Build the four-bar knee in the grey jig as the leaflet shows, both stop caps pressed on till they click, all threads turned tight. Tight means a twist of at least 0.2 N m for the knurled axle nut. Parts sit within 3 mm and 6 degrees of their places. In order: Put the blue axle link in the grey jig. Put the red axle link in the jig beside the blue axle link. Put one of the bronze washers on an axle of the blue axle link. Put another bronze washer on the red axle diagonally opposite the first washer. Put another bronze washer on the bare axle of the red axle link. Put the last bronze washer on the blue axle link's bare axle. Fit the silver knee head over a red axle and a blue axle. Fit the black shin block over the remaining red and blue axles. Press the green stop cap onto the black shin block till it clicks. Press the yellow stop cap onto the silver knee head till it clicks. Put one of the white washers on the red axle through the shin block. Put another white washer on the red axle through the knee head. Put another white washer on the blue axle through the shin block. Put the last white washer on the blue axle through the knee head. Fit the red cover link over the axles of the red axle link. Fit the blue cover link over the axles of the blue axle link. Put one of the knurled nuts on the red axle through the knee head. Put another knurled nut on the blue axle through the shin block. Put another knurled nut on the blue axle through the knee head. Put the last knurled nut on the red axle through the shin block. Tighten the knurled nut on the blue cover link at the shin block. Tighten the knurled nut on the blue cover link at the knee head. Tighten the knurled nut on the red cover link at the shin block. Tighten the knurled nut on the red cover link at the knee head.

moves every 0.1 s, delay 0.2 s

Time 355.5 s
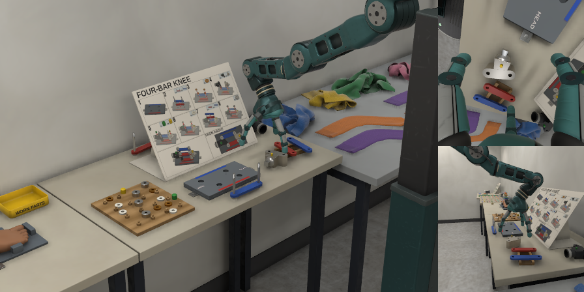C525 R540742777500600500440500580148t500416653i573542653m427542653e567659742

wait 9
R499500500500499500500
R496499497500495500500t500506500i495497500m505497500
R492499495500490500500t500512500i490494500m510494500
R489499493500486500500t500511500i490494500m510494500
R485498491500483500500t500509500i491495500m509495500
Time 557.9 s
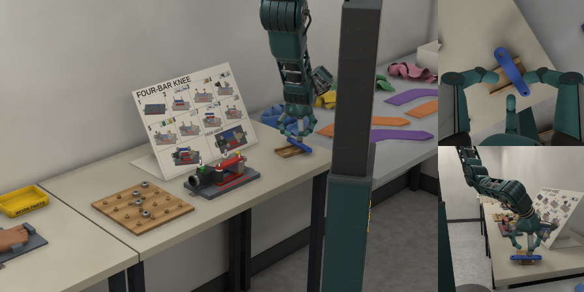C525 R568752802500600500589500454046t500469636i527516636m473516636e560681733

R501513499
R500512500
R500509500
R500506500
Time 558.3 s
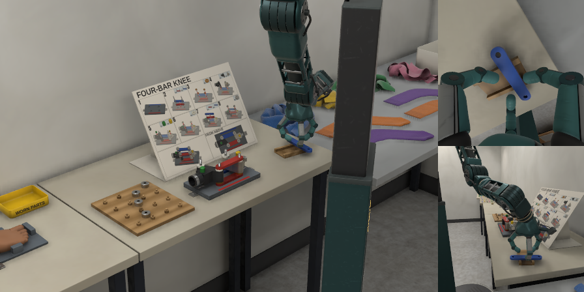C525 R568756801500600500589500454046t500469636i527516636m473516636e561680734

R500504500
hold
hold
Rt500501500i498499500m502499500
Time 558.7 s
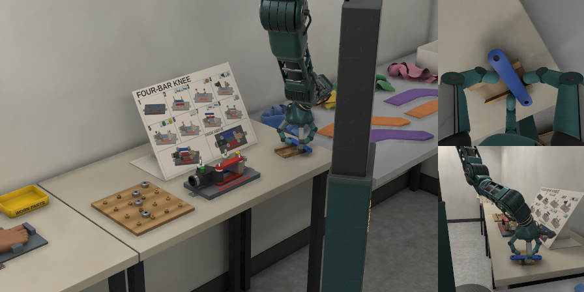C525 R568759801500600500589500454046t500469636i527516636m473516636e561679735

Rt500507500i493496500m507496500
Rt500506500i491495500m509495500
Ri496498500m504498500
Rt500503500i501500500
Rm499500500
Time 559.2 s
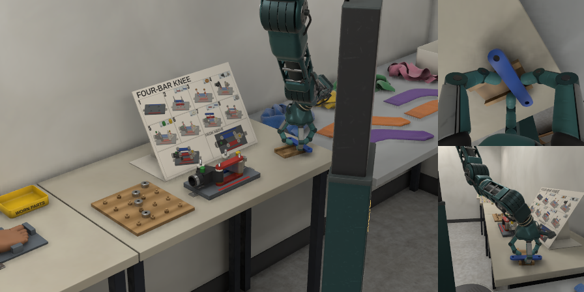C525 R568759801500600500589500454035t500474636i522513637m478513636e561679735

Rt500503500
Rt500499499i498499499m501499499
Rt500501499i495497498m504498498
Rt500503498i493496496m506496497
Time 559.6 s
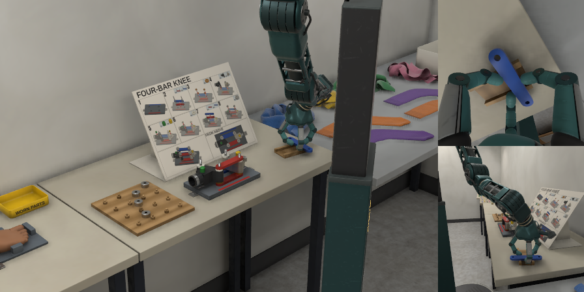C525 R568759801500600500589500454034t500477636i523513637m478512636e561679735

Rt500504498i492496496m507496497
hold
Rm505497497
hold
hold
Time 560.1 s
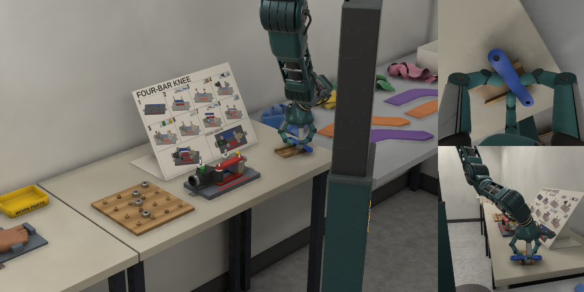C525 R568759801500600500589500454030t500477635i522513636m481511635e561679735

R500493500t500502499i494496497m504498498
R499485500t500501499i495497498m502499498
R498479498501499500500
R495477494501496499500
R493481491504487498500i494497497m503498498
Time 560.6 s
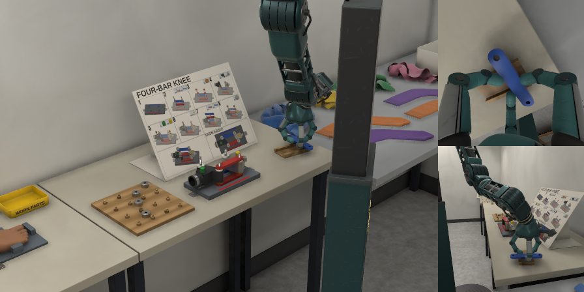C525 R568756802500600500589500454030t500478635i522513636m481511635e561680734

R491487488508478497500t500502499i493496497m504498498
R488491485513470495500t500503498i493496496m505497497
R485492482518465491500
R483493479521463488500
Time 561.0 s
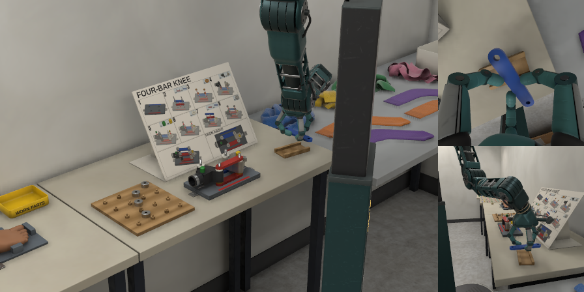C525 R566748798502600507595500470030t500478635i522513636m481511635e558685728

R483494478521462486500
R482494478519461483500
R481495478516460480500t500502499
R481495478513460478500
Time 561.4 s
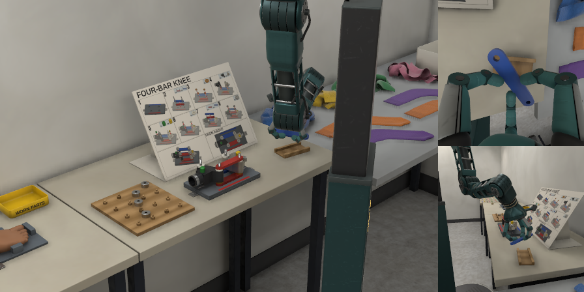C525 R559745791506592538596485521029t500478635i522513636m482511635e550693711

R481495478510461476500
R480495477507461475500
R479495477505461474500
R479494477503460474500
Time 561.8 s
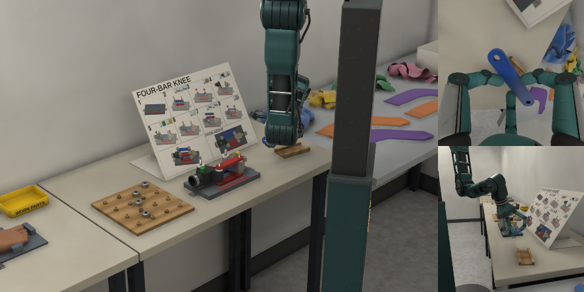C525 R552743783506582557567454559029t500478635i522513636m482511635e544696695

R478494478501460474500
R477494479501461474500
R476494481501461474500
R476494482500460475500
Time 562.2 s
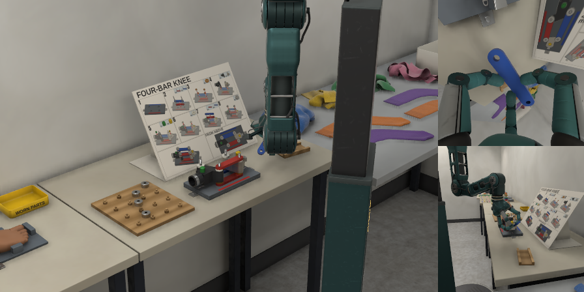C525 R542740772499577564494436576029t500478635i522513636m482510635e542697684

R475494484499460476500
R474493485498459476500
R473494486498459477500
R473494488497459478500
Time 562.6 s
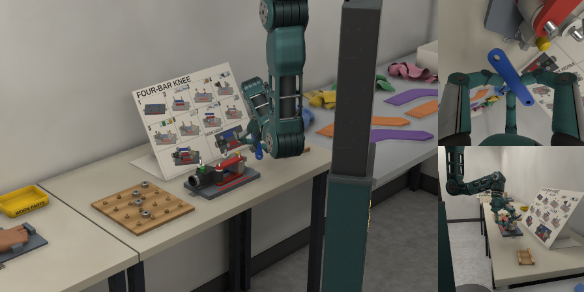C525 R531737764490579561432450554029t500478635i522513636m482510635e545696677

R472494489496458479500
R472493489495458480500
R473494489494458480500
R473494490492457481500
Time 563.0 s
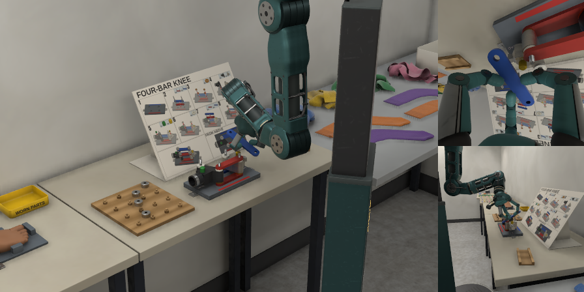C525 R519735759483586549402480502029t500478635i522513636m482510635e548696678

R474494490490458481500
R475495491487459482500
R476497491484461483500
R478499492487465487500
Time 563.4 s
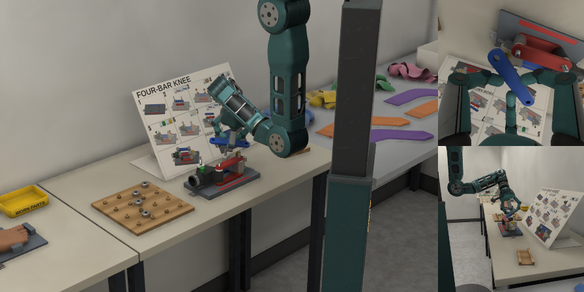C525 R507732754485595528417504445029t500478635i522513636m482510635e546696683

R480502493491469491500
R485509493495478495500
R489514494498487498500
R494511496499494500500t500501500i495497498m502499499
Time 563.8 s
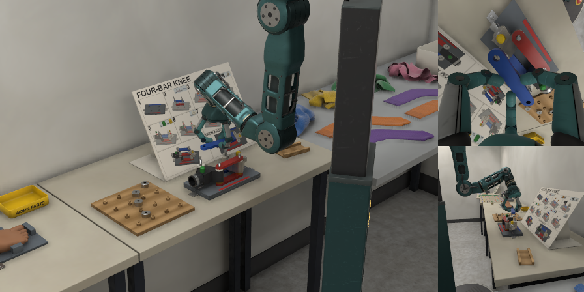C525 R498732750497600505457503410029t500478635i522513636m482510635e539697689

hold
hold
hold
R500503501500501501500
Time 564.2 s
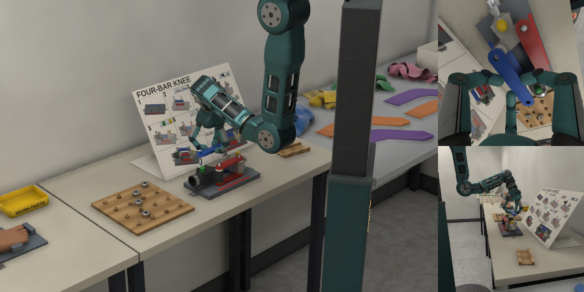C525 R495736748498600503468502405029t500478635i523513636m482511635e539697689

R499507501
R499508500500501500500
R500506500
R500505500
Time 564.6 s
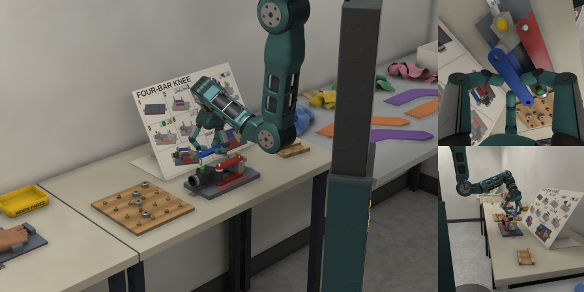C525 R495738748497600503468502405029t500478636i523513636m482511635e540697689

R500505500
R500506500
R500506500
R500507500
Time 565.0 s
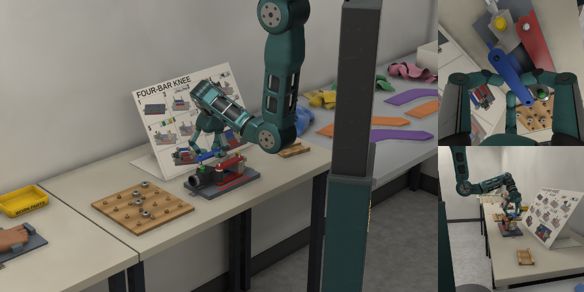C525 R495740748498600503467502406029t500478636i523513636m482511635e540697689

R500508500
R500507500
R500504500
R500503500t500501499i494497497
